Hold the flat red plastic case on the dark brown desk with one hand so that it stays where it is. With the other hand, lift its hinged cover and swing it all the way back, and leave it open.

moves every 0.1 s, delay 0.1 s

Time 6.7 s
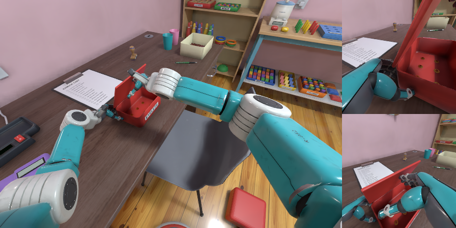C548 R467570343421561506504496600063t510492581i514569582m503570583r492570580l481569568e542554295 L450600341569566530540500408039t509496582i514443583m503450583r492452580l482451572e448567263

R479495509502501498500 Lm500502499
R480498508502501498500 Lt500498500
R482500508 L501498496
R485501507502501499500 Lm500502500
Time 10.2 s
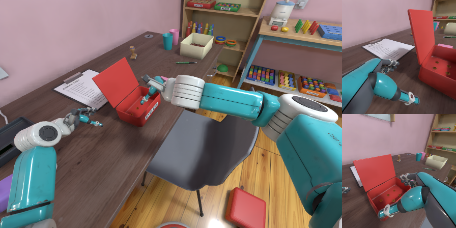C548 R482566330424564512507491599063t510492581i514570582m503570583r492570580l481569568e557552292 L437588326561565546559501419063t510508581i514430582m502430583r492430580l482432568e441580246

R528498477 L496485483500494499500
R521499482 L497488486500495500500
R515499487 L498491490501497500500
R508500492
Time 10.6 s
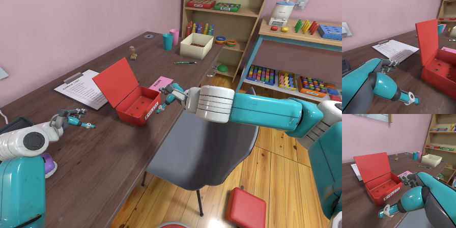C548 R493565322424564511507491599063t510492581i514570582m503570583r492570580l481569568e569550285 L436583320558564550565501424063t510508581i514430582m502430583r492430580l482432568e440582241

L500498498500499500500
hold
R500499499
hold
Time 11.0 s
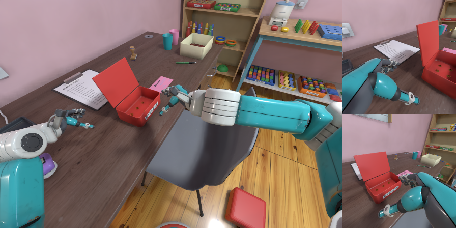C548 R494565321424564511507491599063t510492581i514570582m503570583r492570580l481569568e571549284 L435582319557564551566501425063t510508581i514430582m502430583r492430580l482432568e440582240

hold
L500500499
R501499499 L499501500
hold
L500499500
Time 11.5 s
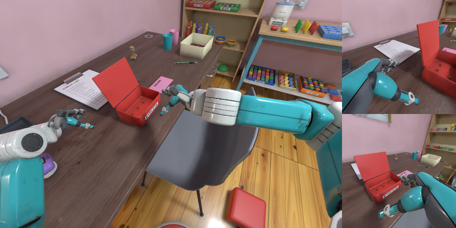C548 R494565321424564511507491599063t510492581i514570582m503570583r492570580l481569568e571549284 L435583320557564551566501425063t510508581i514430582m502430583r492430580l482432568e440582240

hold
hold
hold
hold
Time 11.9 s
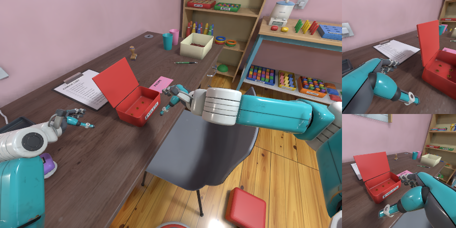C548 R494565321424564511507491599063t510492581i514570582m503570583r492570580l481569568e571549284 L435582320557564551566501425063t510508581i514430582m502430583r492430580l482432568e440582240

hold
hold
hold
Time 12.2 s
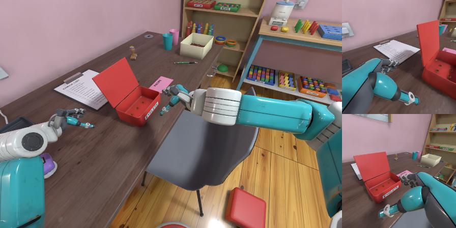C548 R494565321424564511507491599063t510492581i514570582m503570583r492570580l481569568e571549284 L435582320557564551566501425063t510508581i514430582m502430583r492430580l482432568e440582240

hold
hold
hold
hold
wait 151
done
